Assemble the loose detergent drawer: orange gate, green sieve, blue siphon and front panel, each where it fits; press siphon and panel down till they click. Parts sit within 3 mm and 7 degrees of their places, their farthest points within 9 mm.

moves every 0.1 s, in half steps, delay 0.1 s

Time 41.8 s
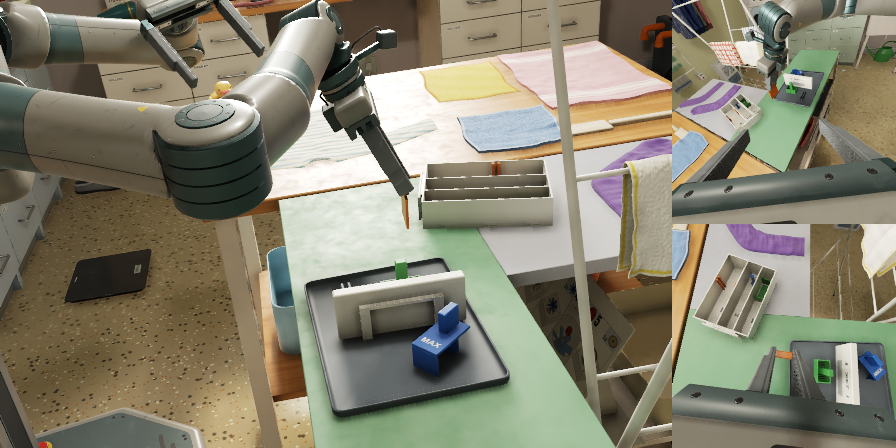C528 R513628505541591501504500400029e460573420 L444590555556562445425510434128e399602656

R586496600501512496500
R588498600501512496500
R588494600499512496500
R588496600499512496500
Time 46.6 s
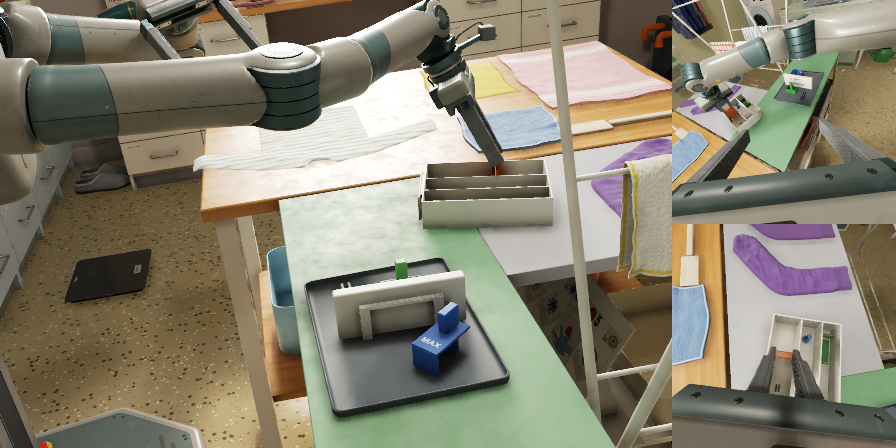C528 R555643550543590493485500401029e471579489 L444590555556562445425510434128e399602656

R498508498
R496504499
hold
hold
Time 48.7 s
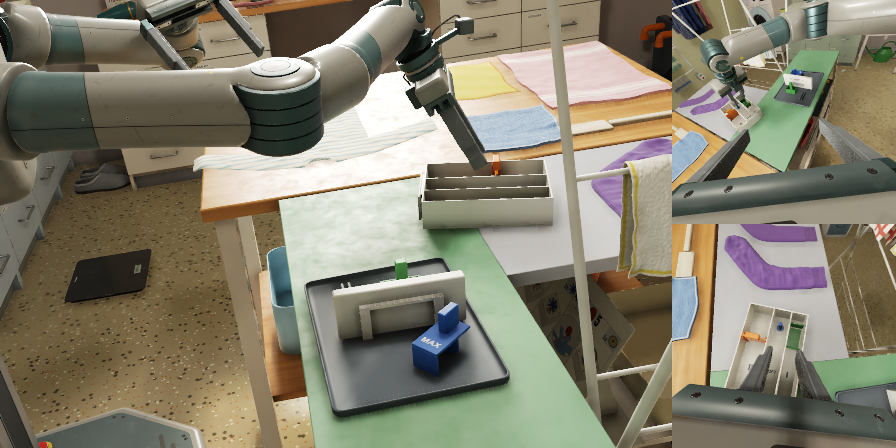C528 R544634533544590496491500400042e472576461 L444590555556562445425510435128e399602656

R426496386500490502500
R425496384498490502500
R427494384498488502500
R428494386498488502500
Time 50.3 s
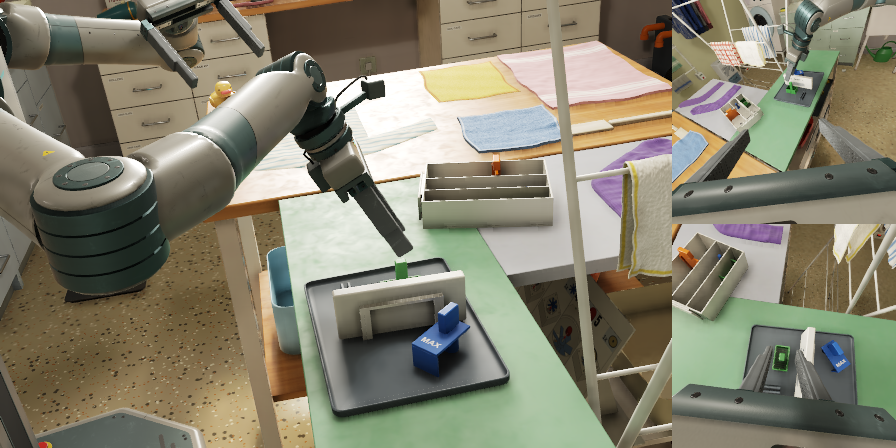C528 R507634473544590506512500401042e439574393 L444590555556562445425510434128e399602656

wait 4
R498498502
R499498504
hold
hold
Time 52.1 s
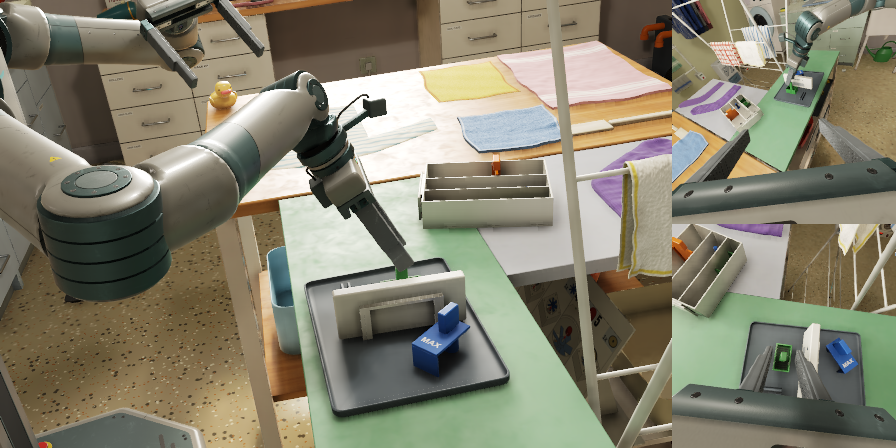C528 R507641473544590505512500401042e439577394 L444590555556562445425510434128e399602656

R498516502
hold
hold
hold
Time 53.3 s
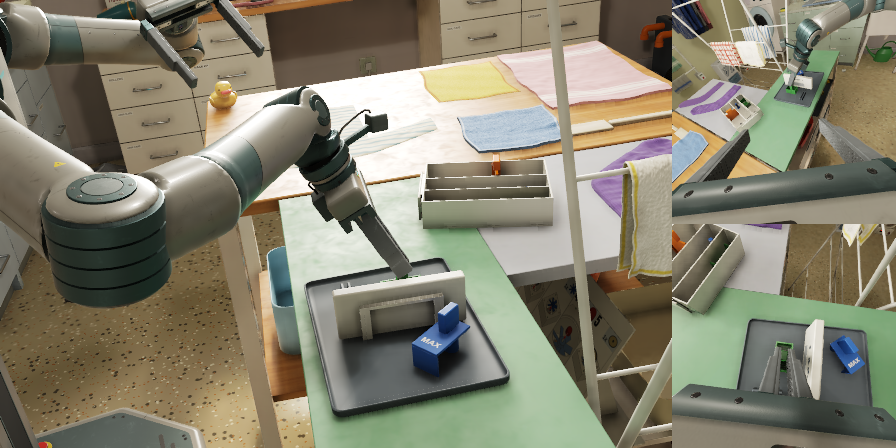C528 R507645473544590505512500401011e439578394 L444590555556562445425510434128e399602656

R503430508500502500500e511474508
R518420522500504500500
R537424541500506500500
R558448564498510500500
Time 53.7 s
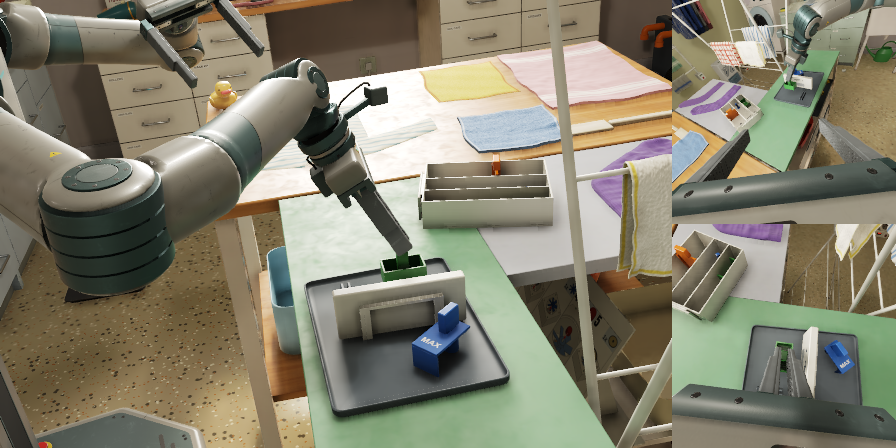C528 R508635474544590505511500401011e440575395 L444590555556562445425510434128e399602656

R575470579498512500500
R585488590500514498500
R589492591500514498500e576498614
R589494593500514498500
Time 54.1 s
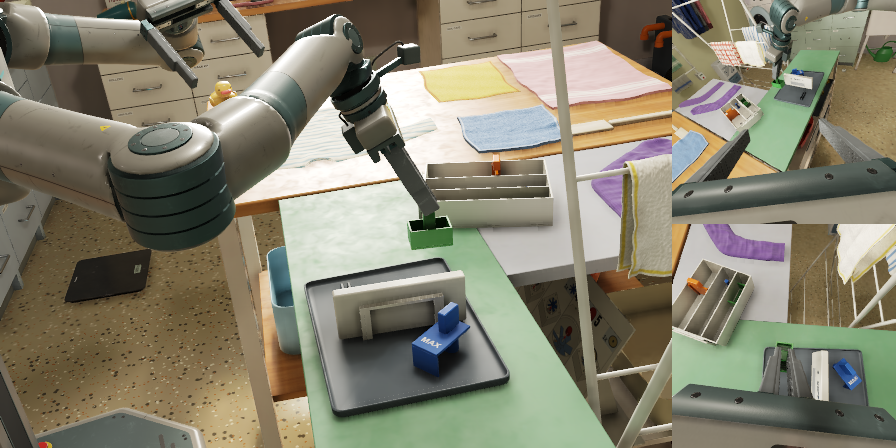C528 R521628487543590502504500400011e453574410 L444590555556562445425510434128e399602656

R589494593500514498500
R589494593500514498500
R589496593499514496500
R589496591499514496500
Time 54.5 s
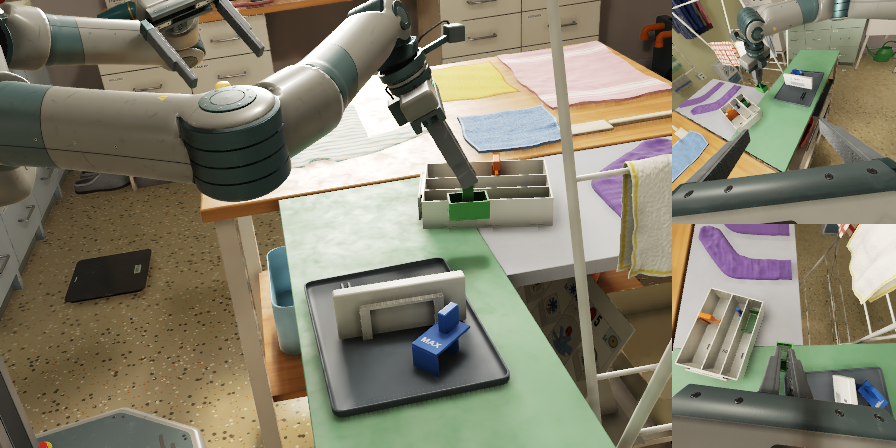C528 R537628503543590498495500400011e465573432 L444590555556562446425510434128e399602656

R587498590501514496500
R575498579502512498500
R563500565499510496500
R541504542499506496500
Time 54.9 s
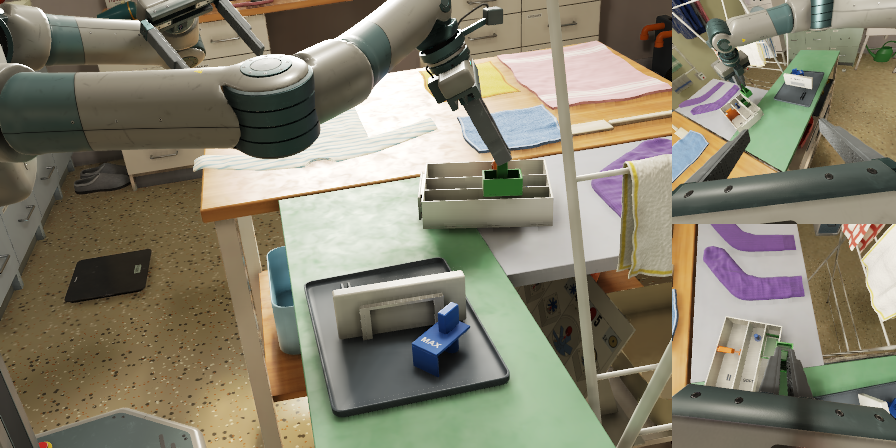C528 R553628520542590494487500401011e472573456 L444590555556562445425510434128e399602656

R522512523
R509512507
R502510500
hold
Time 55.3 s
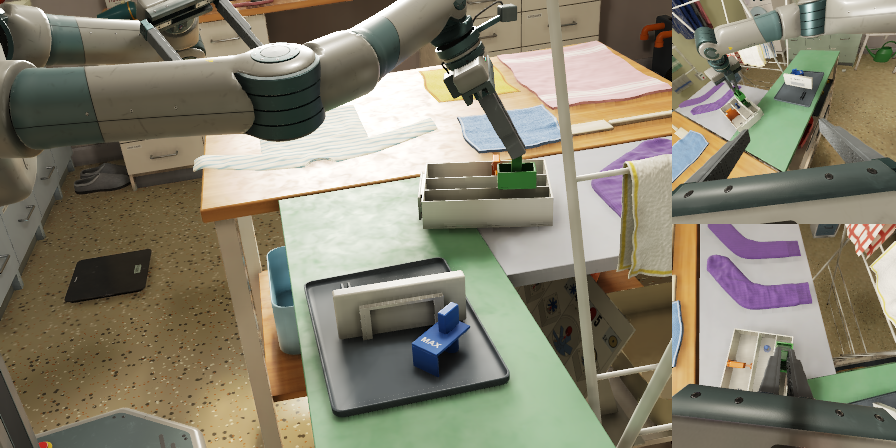C528 R559630525544590493484500401011e473573466 L444590555556562445425510434128e399602656

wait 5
R498498498
hold
hold
R496498499
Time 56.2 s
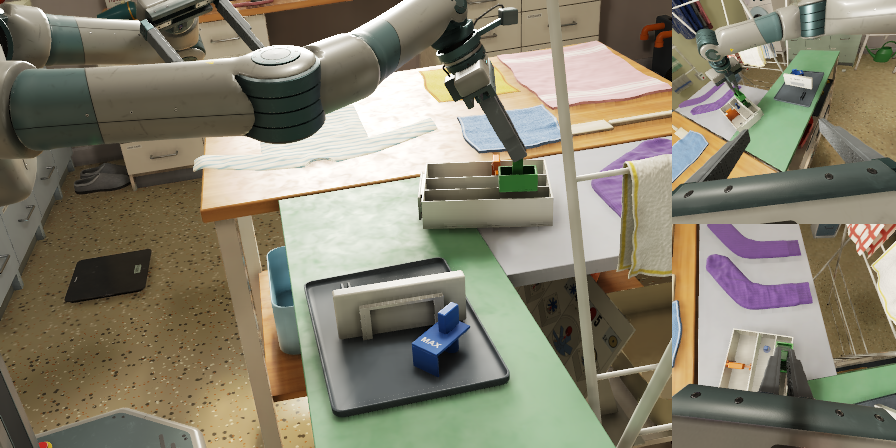C528 R559631525544590493484500401011e473574466 L444590555556562445425510434128e399602656

R496500499
R496502499502500500500
R496506501
R496508501
R498510500
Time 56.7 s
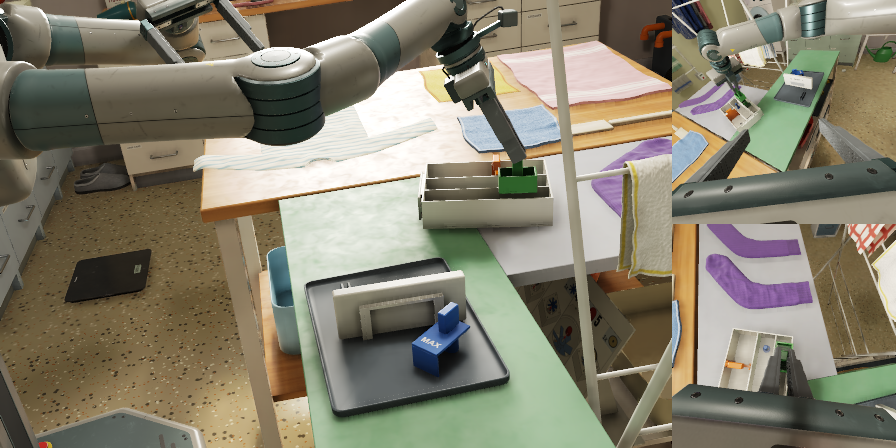C528 R559631525544590493484500401011e473574465 L444590555556562445425510434128e399602656

R498510500
R498510500
R498510498
R498508498
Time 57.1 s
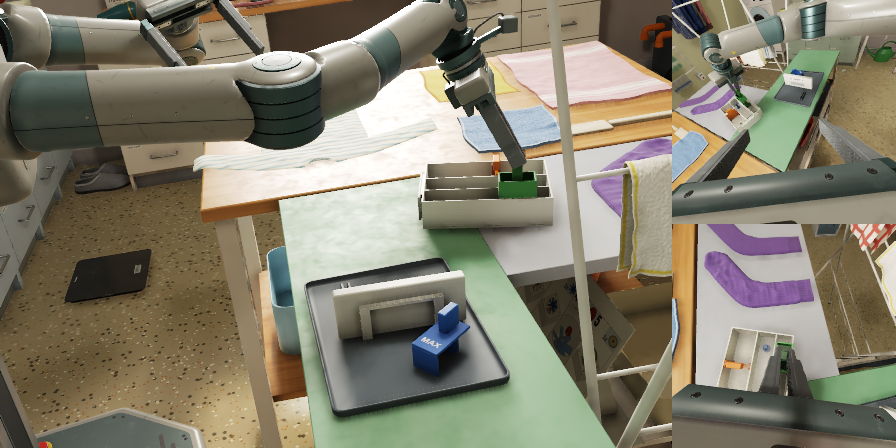C528 R559634525544590494484501401011e473576465 L444590555556562445425510434128e399602656

R498510498
R496510501
R496510501
R498510500
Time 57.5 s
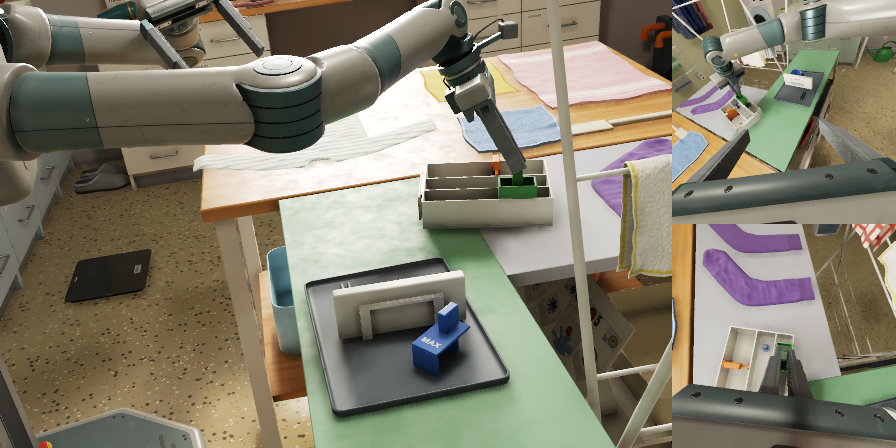C528 R559636525544590494484501401011e473577465 L444590555556562445425510434128e399602656

R498510498
R498510498
R498510498
R498510500
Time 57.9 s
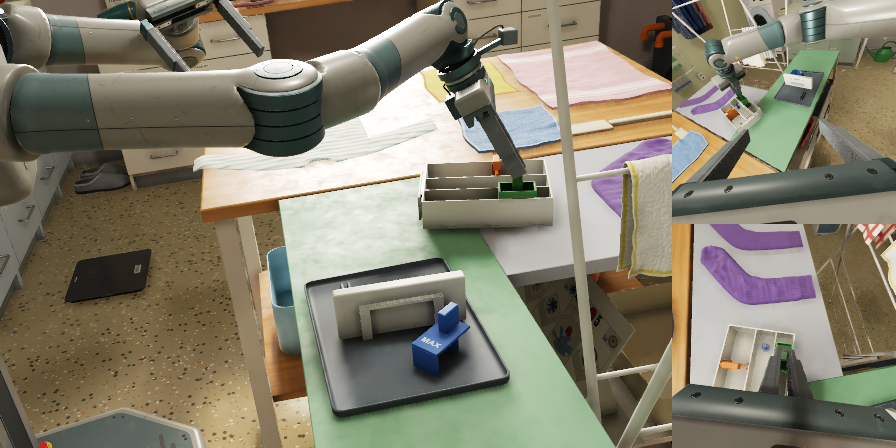C528 R559638525544590494484501401011e472578465 L444590555556562445425510434128e399602656

R496510501
R496510501
R496510499
R498510498
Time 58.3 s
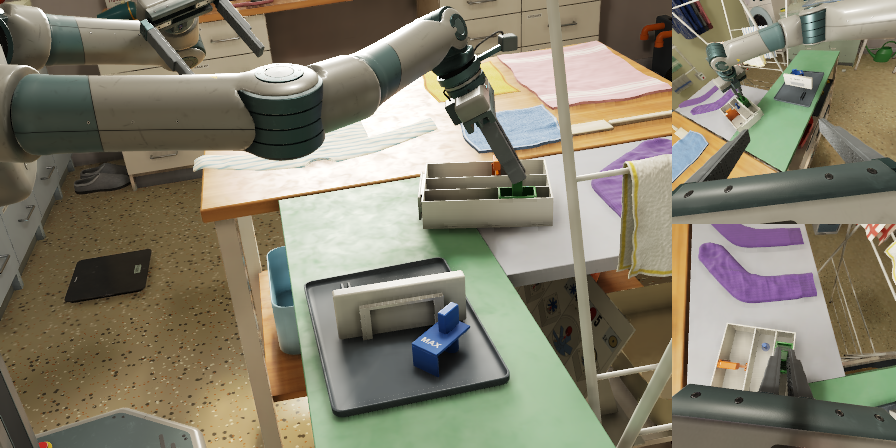C528 R559640525544590494484501401011e472579465 L444590555556562445425510434128e399602656

R498510498
R498510500
R498510500
R498510500
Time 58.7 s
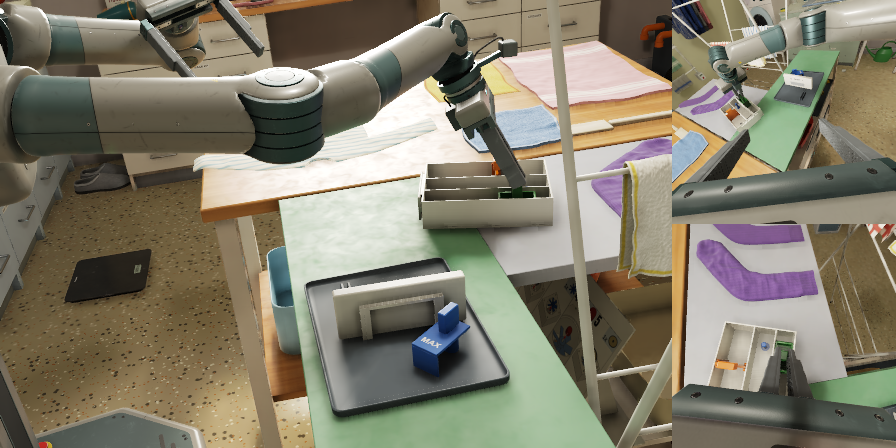C528 R559643525544590494484501401011e472581465 L444590555556562445425510434128e399602656

R496510501
R496510501
R496508501
R498502498
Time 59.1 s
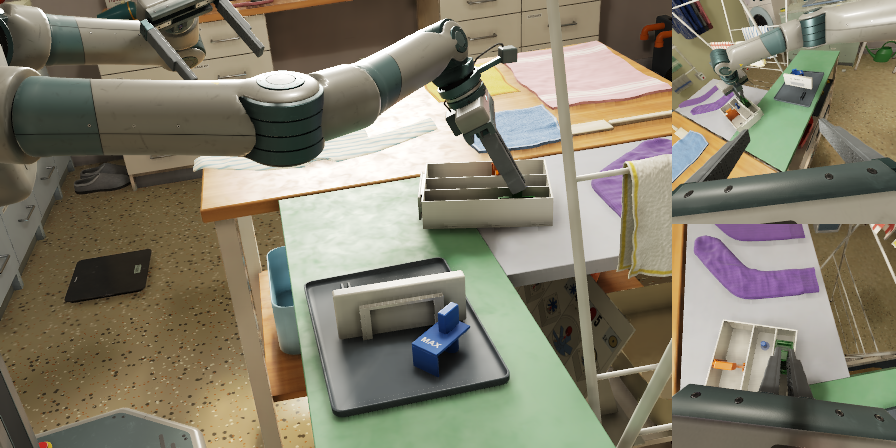C528 R559645525544590494484501401011e472582466 L444590555556562445425510434128e399602656

hold
hold
R498502498500500500523
hold
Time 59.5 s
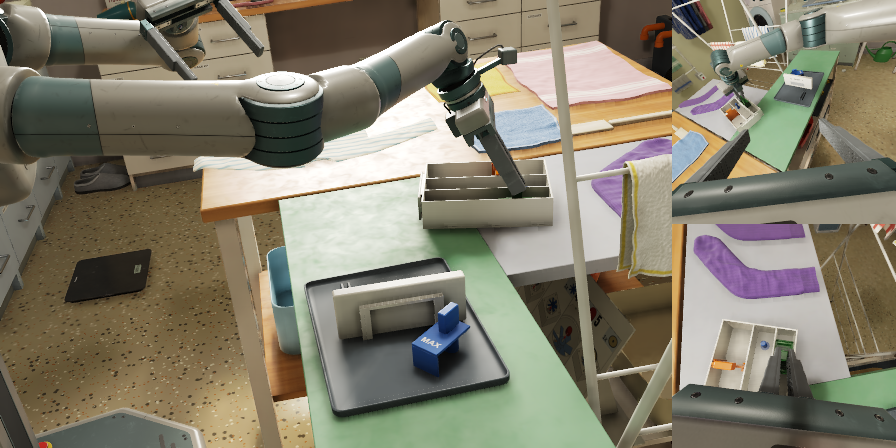C528 R559645525544590494484501401016e472582466 L444590555556562445425510434128e399602656

hold
hold
R498492500
R498484500
R498468500
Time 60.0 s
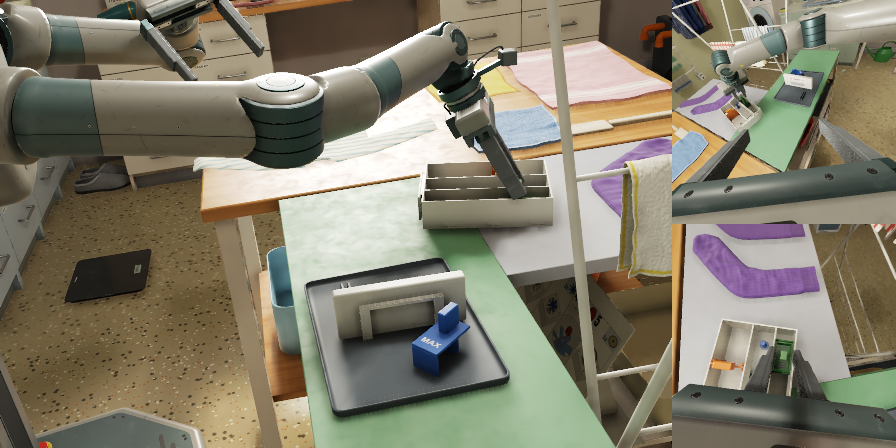C528 R559646525544590494484500401034e472582466 L444590555556562445425510434128e399602656

R498452498
R495446495
R492456489500498500500
R483472470500490500500
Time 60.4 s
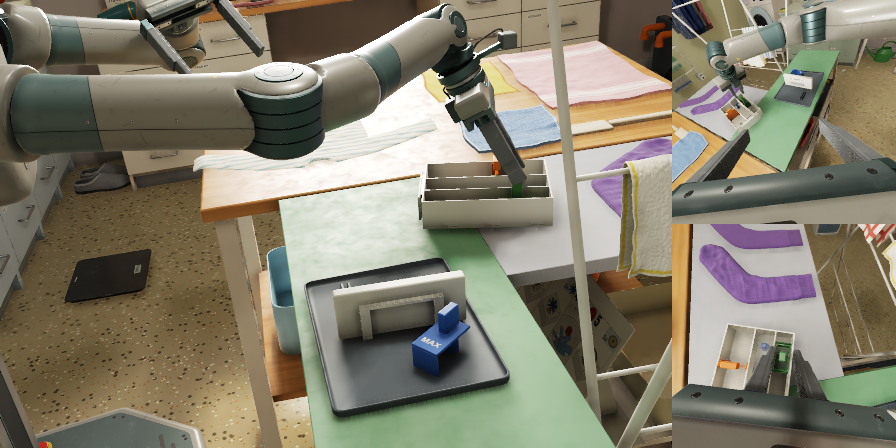C528 R558638525544590494484501401034e472579465 L444590555556562445425510434128e399602656

R473486443500480500500
R461494417500472500500
R452496398500466500500e468496359
R444498387500462500500e457498351
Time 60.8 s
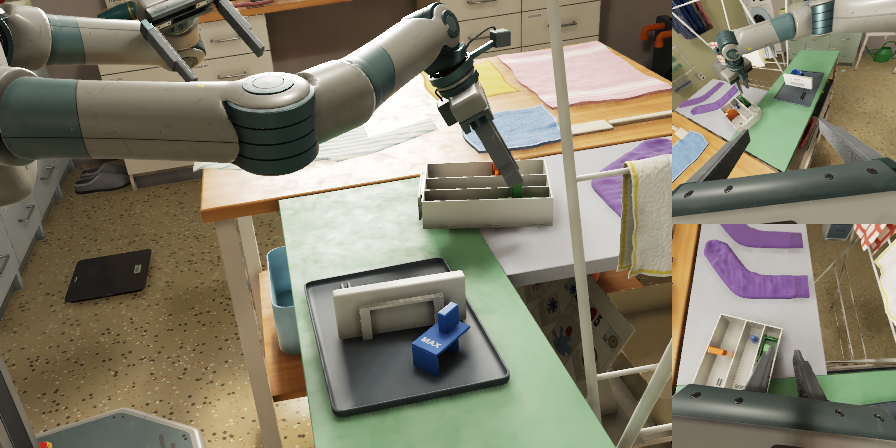C528 R554636514545589499497500400034e471578451 L444590555556562445425510435128e399602656

R441496384500460500500
R441498384500458502500
R442496386500458500500
R442498386500460500500
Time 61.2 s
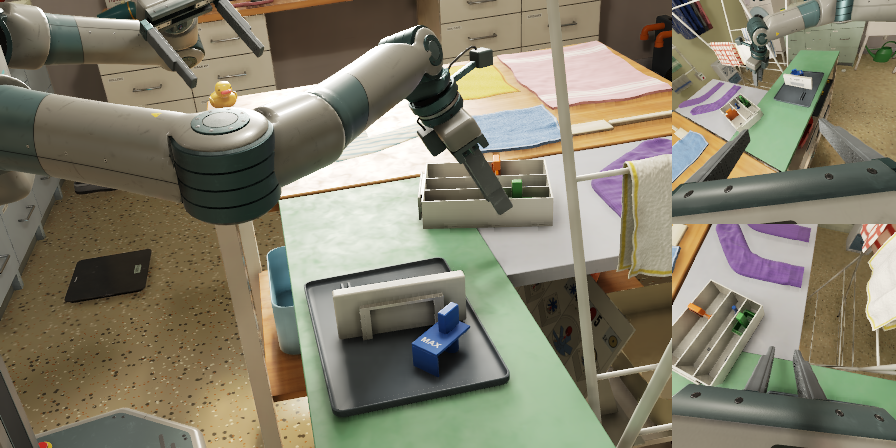C528 R545635496544589508518500402034e462577424 L444590555556562445425510435128e399602656

R440498386500460500500
R442496386500460502500
R442496386500460502500
R442494386500460500500
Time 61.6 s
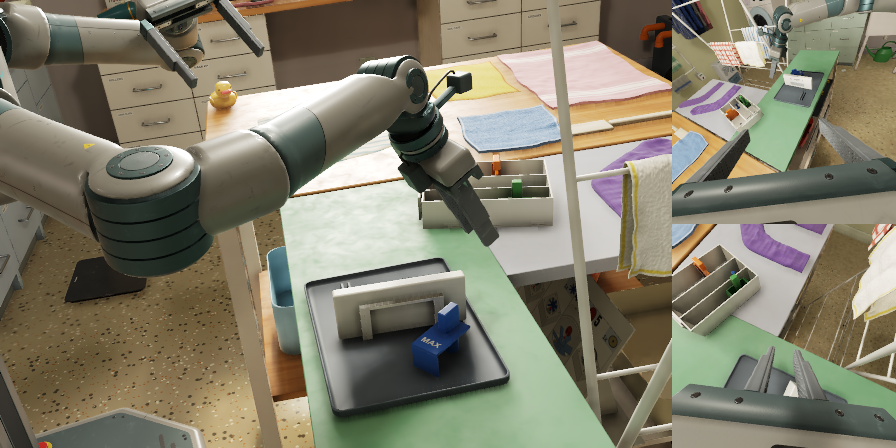C528 R535635475541589519542500409034e447577402 L444590555556562445425510435128e399602656

R440496386500460500500
R443496393500462500500
R451496406500466500500
R463502431500474500500
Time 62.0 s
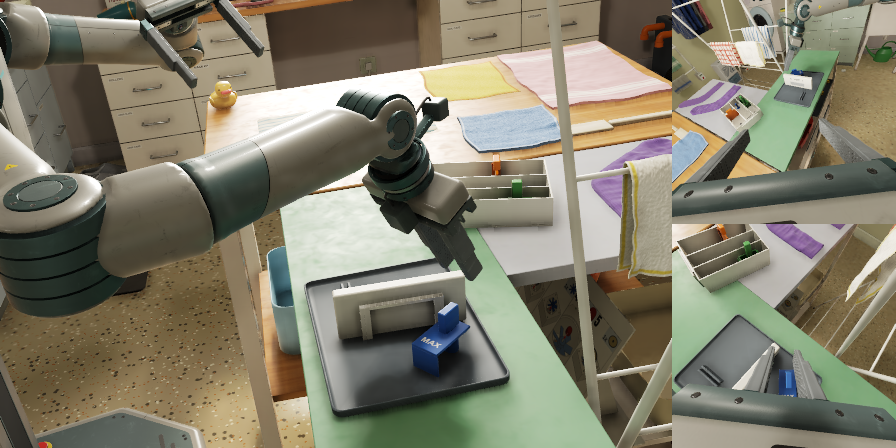C528 R524635453535589530565500424034e431575387 L444590555556562445425510435128e399602656

R477508459500484500500
R489512481
R495510493
R496506499
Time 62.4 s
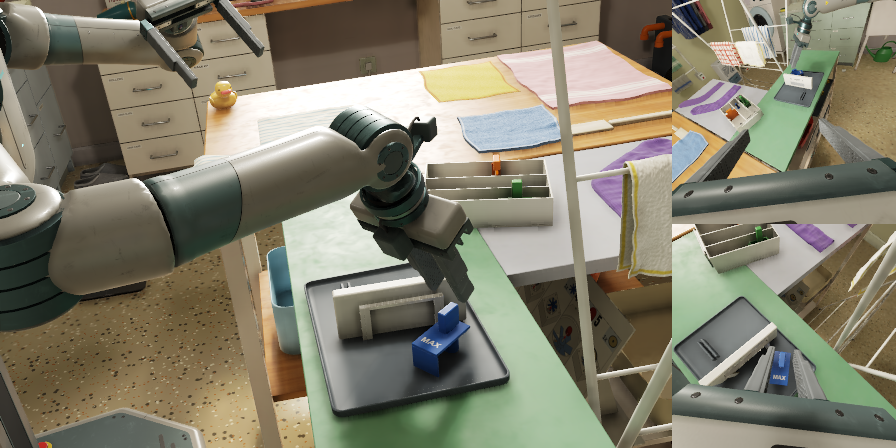C528 R520637445532589533572500431034e424574382 L444590555556562445425510434128e398602656

hold
R496498503
hold
hold
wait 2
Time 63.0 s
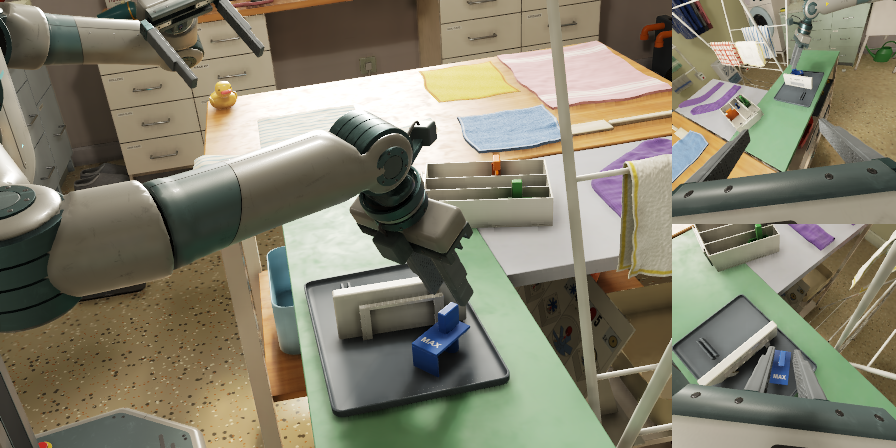C528 R520638445532589533572500431034e424574382 L444590555556562445425510434128e399602656

R499496504
hold
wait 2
R498508500
R498520500
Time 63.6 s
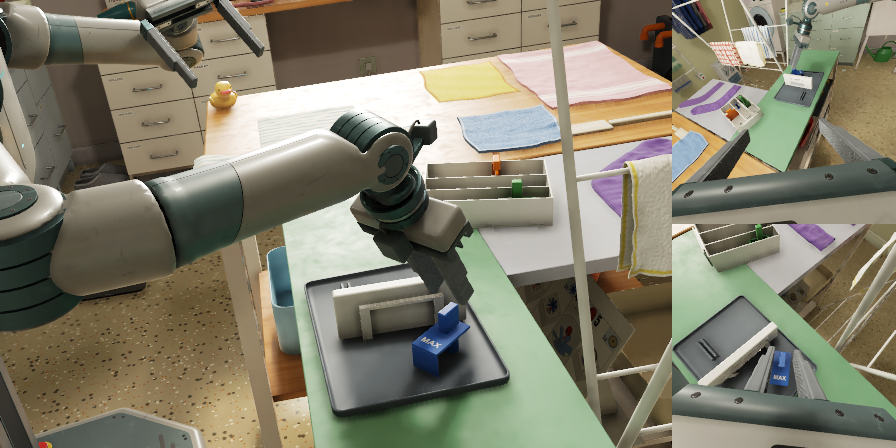C528 R520637445532589533572500431034e424574382 L444590555556562445425510434128e399602656

R498532500
R498538502
R496538503
R496534501
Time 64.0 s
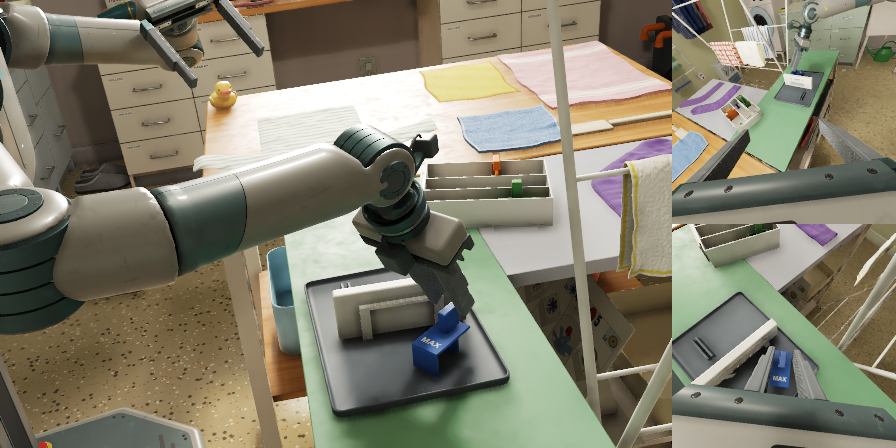C528 R520643445532589533572500431034e424575382 L444590555556562445425510434128e399602656

R498524500
R498516500
R498506502
hold
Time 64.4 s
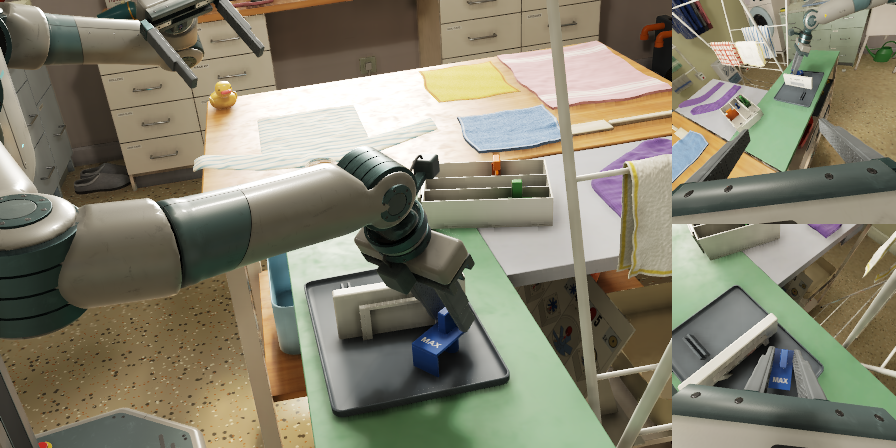C528 R520648445532589533572500431034e425576382 L444590555556562445425510434128e399602656

hold
R496498501500498500500
hold
R498496500
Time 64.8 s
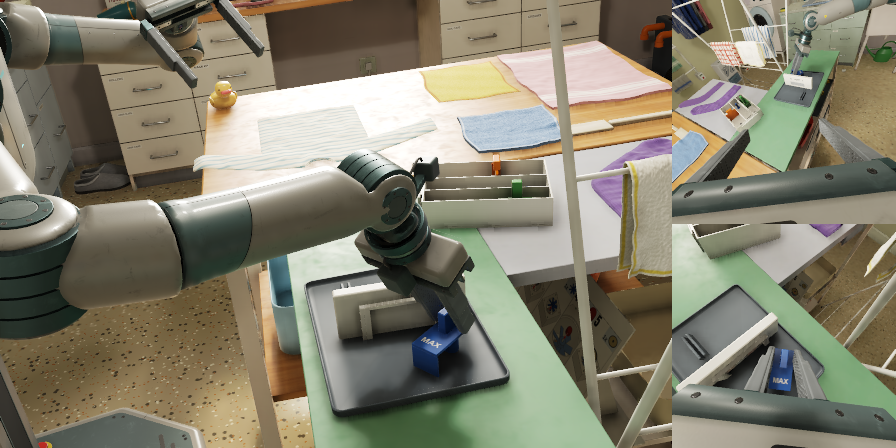C528 R520649445531589533572500431034e425576382 L444590555556562445425510434128e399602656

R498496500
R498496500500500500466
hold
hold
hold
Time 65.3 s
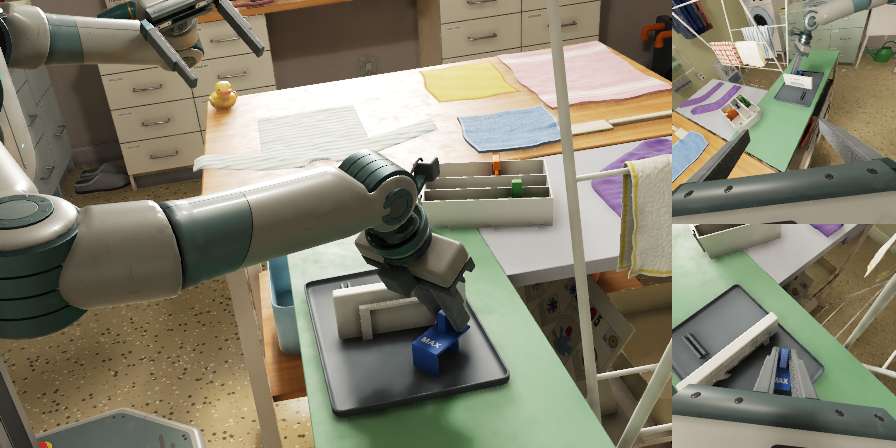C528 R520649445531589533573500431011e425576382 L444590555556562445425510434128e398602656

R498496502
R498488502
R498476502
R498448502
R501420508500502498500
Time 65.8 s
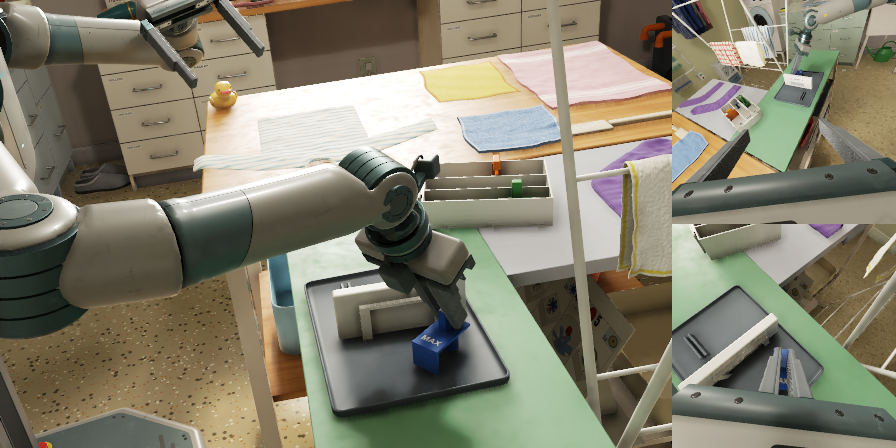C528 R520647445531589533573500431011e425576382 L444590555556562445425510434128e398602656

R510402525498508500500e520478511
R521402547498514500500
R536422577500524500500
R550450602500530500500
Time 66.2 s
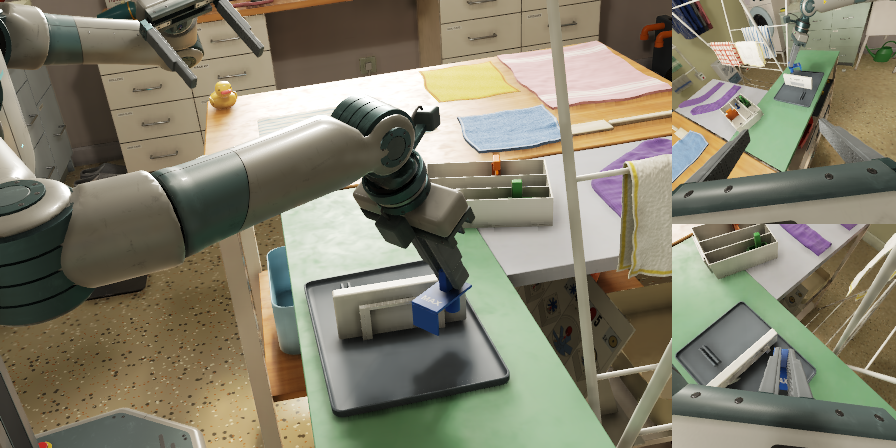C528 R522632449533589532570500428011e427573384 L444590555556562445425510434128e398602656

R556476615500534500500
R559490618500536498500
R559496618500538498500
R559496620500538498500
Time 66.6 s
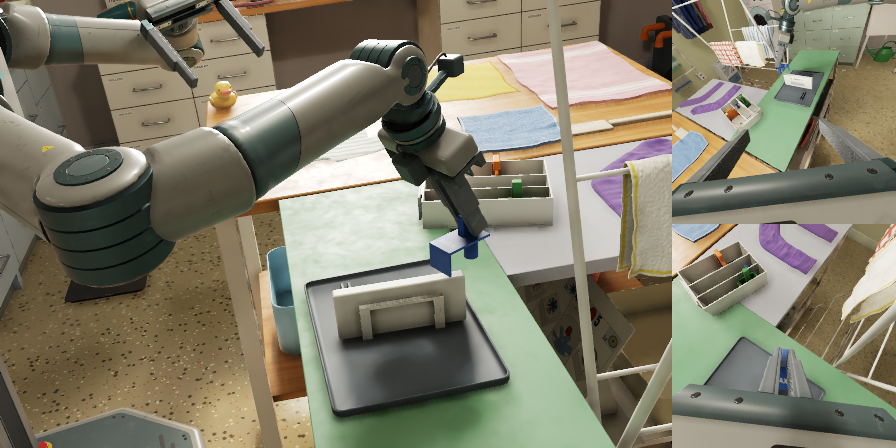C528 R532626468538589525554500416011e442573396 L444590555556562445425510434128e399602656

R557496621500536498500e587500616
R557496621500536498500e582498625
R557496619500536498500e575498632
R557496619500538498500e571496645
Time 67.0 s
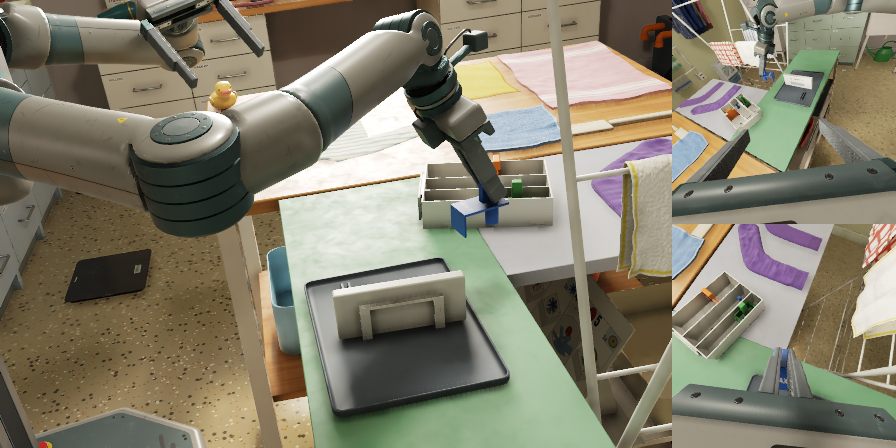C528 R543626489542589515534500406011e457573416 L444590555556562445425510434128e399602656

R557496619500538498500
R557496619500538498500
R557496619500536498500
R557496617500536498500
